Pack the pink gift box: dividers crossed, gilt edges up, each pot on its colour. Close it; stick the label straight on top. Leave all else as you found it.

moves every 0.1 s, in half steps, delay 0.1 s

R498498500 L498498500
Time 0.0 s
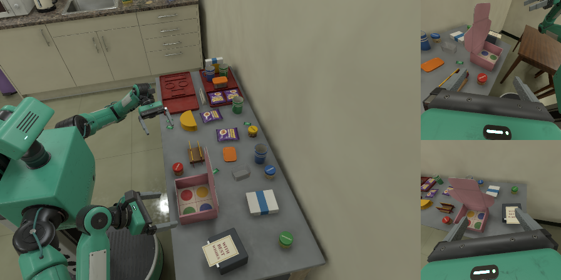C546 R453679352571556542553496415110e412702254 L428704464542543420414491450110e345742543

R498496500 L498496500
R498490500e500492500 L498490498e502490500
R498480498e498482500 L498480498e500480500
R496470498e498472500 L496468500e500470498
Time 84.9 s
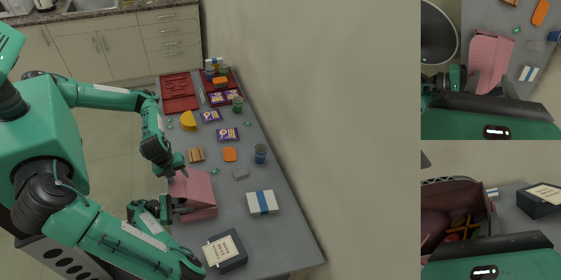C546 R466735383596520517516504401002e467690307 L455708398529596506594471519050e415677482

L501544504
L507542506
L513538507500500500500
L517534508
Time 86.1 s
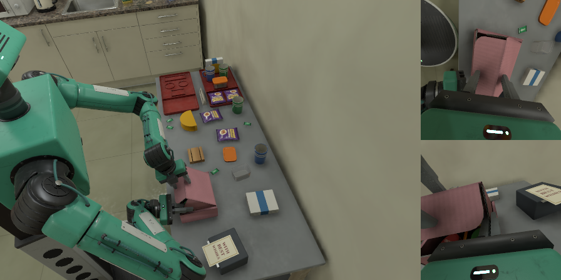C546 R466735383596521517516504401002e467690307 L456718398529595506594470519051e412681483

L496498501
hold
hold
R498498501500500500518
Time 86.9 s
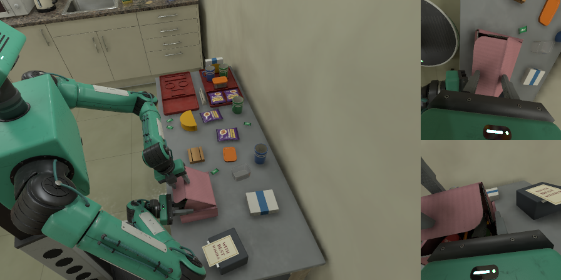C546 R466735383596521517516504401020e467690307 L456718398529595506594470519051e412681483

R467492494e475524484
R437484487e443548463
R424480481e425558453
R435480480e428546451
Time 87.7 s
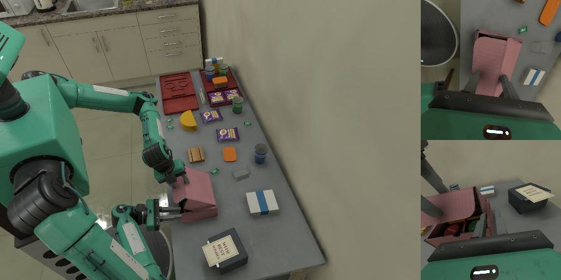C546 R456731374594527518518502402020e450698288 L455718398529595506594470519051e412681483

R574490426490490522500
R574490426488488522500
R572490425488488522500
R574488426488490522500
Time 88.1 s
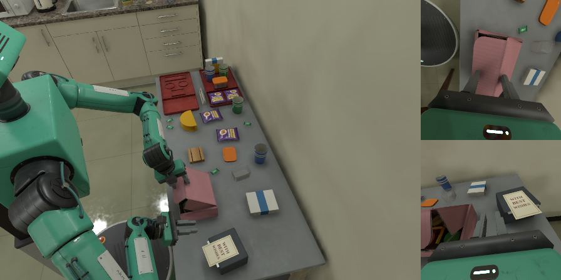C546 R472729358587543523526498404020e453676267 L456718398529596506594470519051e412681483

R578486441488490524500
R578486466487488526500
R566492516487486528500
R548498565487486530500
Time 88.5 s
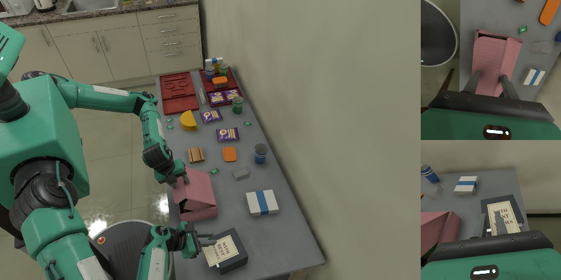C546 R489727348576560525534495406020e451653253 L456718398529595506594470519050e412681483

R523506598486486532500e565528570
R510512610486486532500
R501516612486486532500
R500516609485486529500
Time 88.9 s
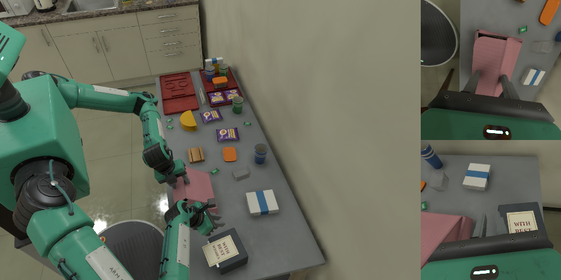C546 R494729368558577525545495411020e462656264 L456718398529596506594470519051e412681483

R500514607485486529500
R500514607486486532500
R500514609486486532500
R499516605487486530500
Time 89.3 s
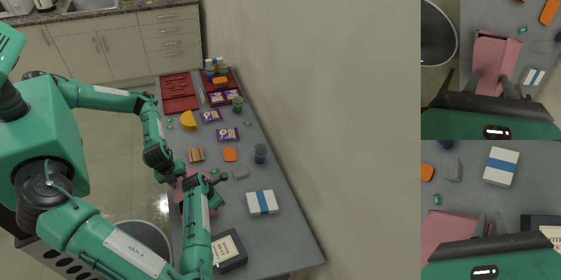C546 R495733391537590521555497417020e476661286 L456718398529596506594470519051e412681483

R495528585488490524500
R491542562491492518500
R482544531
R476532504
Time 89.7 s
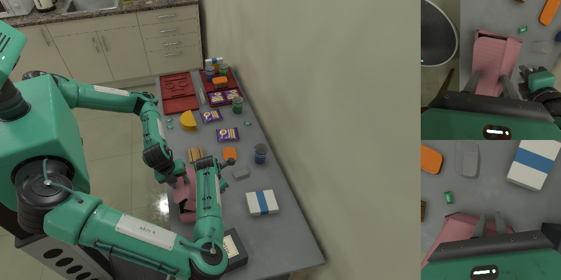C546 R494740407521597516562500421020e482665306 L456718398529596506594470519051e412681483

R481518495
hold
R498498500500500500500
hold
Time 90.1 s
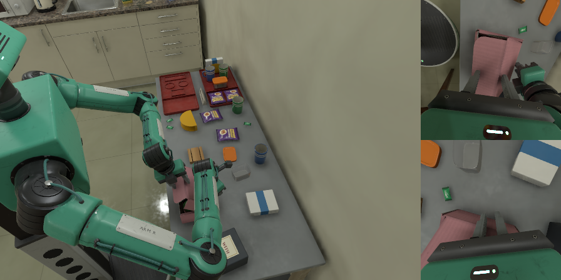C546 R491743407521597516562500421020e481668307 L456718398529595506594470519050e412681483

R498498501 L500502502
R494498501 L507512504501500496500
R490498500 L517524508502500492500
L520534509503500488500
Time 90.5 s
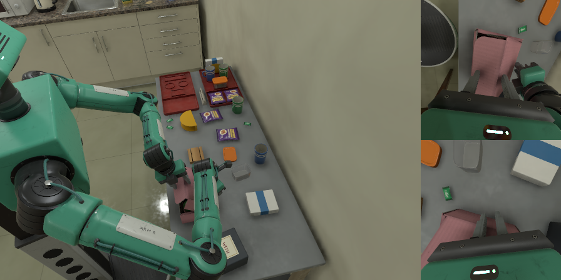C546 R491743406520597516562500421020e481668307 L457719398531595506593469518051e412681483

L518538509504500484500
L507534504505500481500
L498528501506500477500
L492524500506500475500
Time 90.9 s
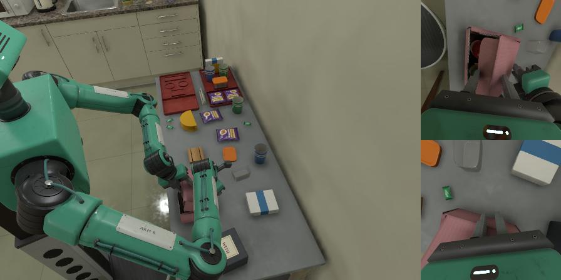C546 R491743406521597516562500421020e481668307 L460726399541591508589458518051e410683484

L490526500506500477500
L491524502506500477500
L491522502505500481500
L493514502500500502500
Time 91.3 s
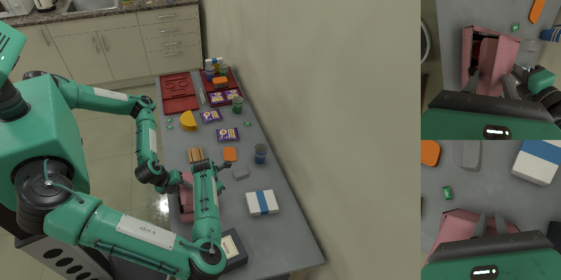C546 R491743406521597516561500421020e481668307 L458731398556582511580443516051e407686484

L494506501494500525500
L492500500491500535500e508488500
L490498500493500535507
L486500499496498526500
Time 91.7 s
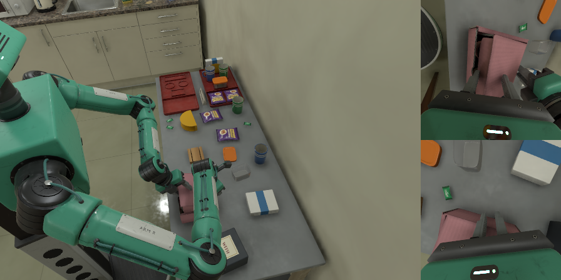C546 R491743406521597516561500421020e481668307 L457732398543590508588456517052e407686484

L486502499496498516511
L486508499
L490512500
L490518500
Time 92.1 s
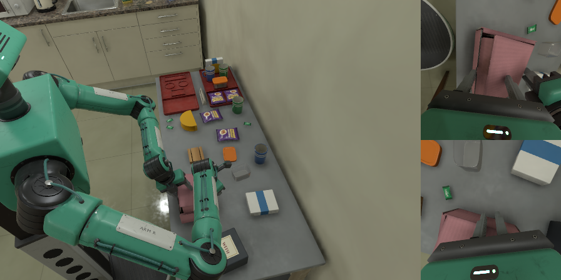C546 R491743406520597516562500421020e481668307 L455733398534594507592465519068e407686484

L490516500
hold
hold
L496500501
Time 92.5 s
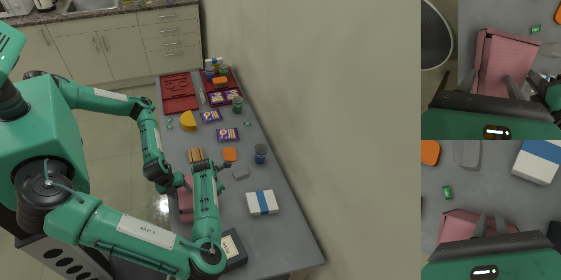C546 R491743406520597516562500421020e481668307 L454736398534594507592465519068e406687483

hold
hold
hold
R496498499
R497498497
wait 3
R505468497502502500500 L492516500500502502500
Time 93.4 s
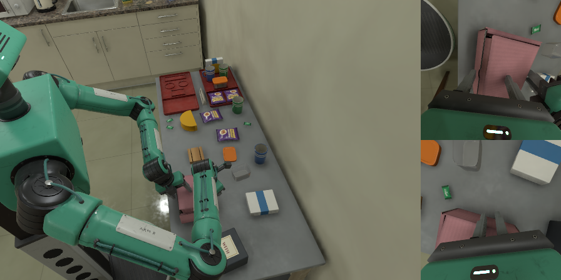C546 R490743406520597516562500421020e481667307 L454736398534594507592465519068e406687484

R509440488506506499500 L486532499
R506438468515516498500 L486536499
R494456447521524497500 L492526500
R489466436525528498500 L496514501
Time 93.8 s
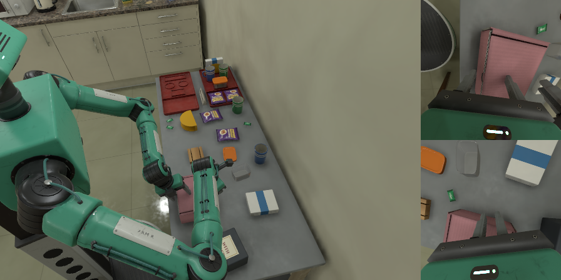C546 R492735403522596520557504418020e481664301 L453741398534594506592466518068e405689483

R488468433527528498524 L496506501
R488472433527528498500 L496480499
R488472433527528498500 L494446501
R484476432527528498500 L492416515500500500500
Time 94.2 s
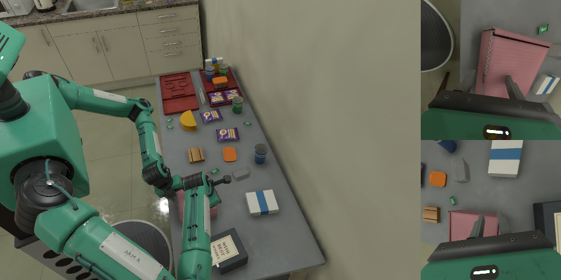C546 R490728389528590532540520410041e473661280 L452741397534594506592465518068e404689483

R480480431525528498500 L487412534500500498500
R478488429525530498500 L484440566501500494500
R478494429525530498500 L479474594502500492500
R477500428528528497500 L479492608502500490500e443472597
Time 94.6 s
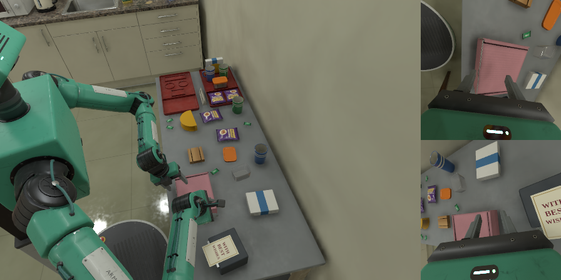C546 R487724374537583542521537409044e460655262 L450725404536593507592464518068e405684491

R473502427528528497500 L479496610502500490500e436468593
R472506423527528498500 L479496608502500490500e427468589
R472508423525528498500 L478496606502500490500e419468585
R474510432525528498500 L478498606502500490500e414466580
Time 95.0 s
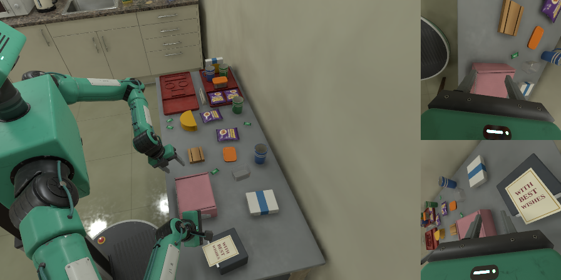C546 R482725359548573549503554416044e447646248 L447724427542590508589457517068e391678510

R476510440527528498500 L478498606502500490500e410462574
R480510454527528498500 L482498590502500492500
R482510463527528498500 L485498568501500494500
R487510468527530498500 L491498537
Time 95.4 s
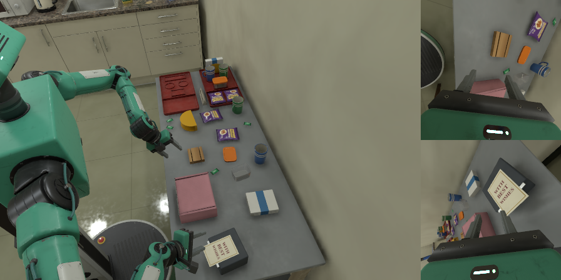C546 R477727346559563551488569428044e441638243 L443724448548587509586451516068e373670525

R488510472528530497500
R489510477528530497500 L498500501
R488510481527530498500
R488510483527530498500
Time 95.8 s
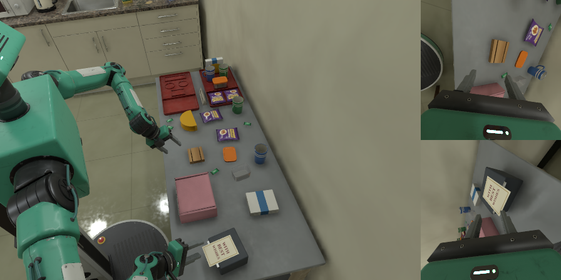C546 R475730340570552548476581447044e440641243 L442724452549587509585450516068e368668528

R490510483525528498500
R490510483525528498500
R490510483525528498500
R489508485523524498500
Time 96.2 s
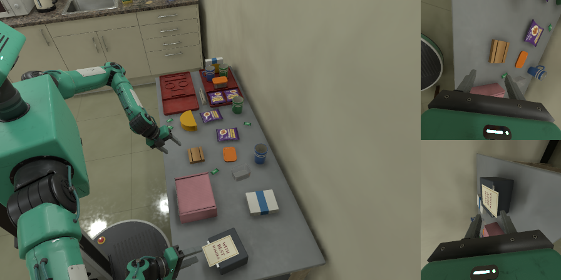C546 R473732336580543542468590469044e439648244 L442724452549587510585450516068e368669528

R493506488517518498500
R496504493508512500500
R497500497
R498498501500500500500
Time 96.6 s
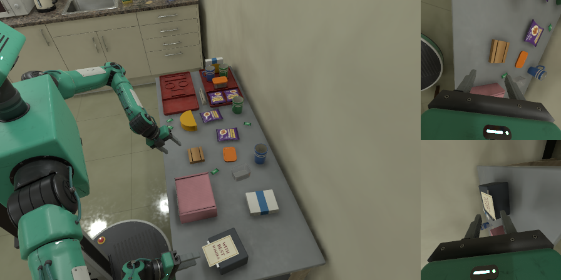C546 R472734333586538535465593486044e438653245 L442724452549587510585450516068e368669528

R498498501
hold
R500498502
R513508507
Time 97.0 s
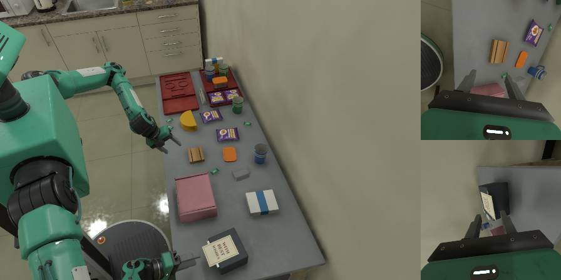C546 R472734334586538535465593486044e438653245 L442724452549587510585450516068e368669528

R526516513500502500500e511520513
R531514516
R530506513
R528500513
